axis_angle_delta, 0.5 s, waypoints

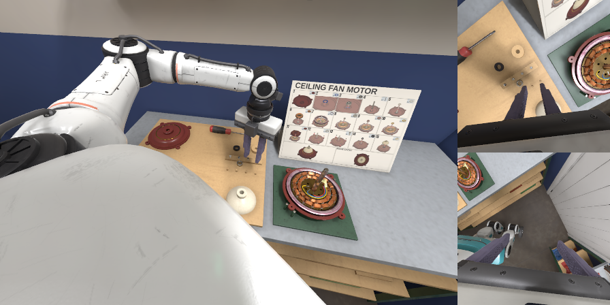R 272 -379 430, 0 0 -100, 0 -100 0, 128. L 448 312 95, 0 0 -100, 24 -97 0, 34. Base. Head 49 46. Camera 123 61 527, 45 53 -72, 76 -65 0

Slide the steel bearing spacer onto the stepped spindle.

left position: -1.5 4.2 -3.9; rotation: 0.00 0.00 1.00 19.5; gripper: 3.1
head: -0.1 0.0
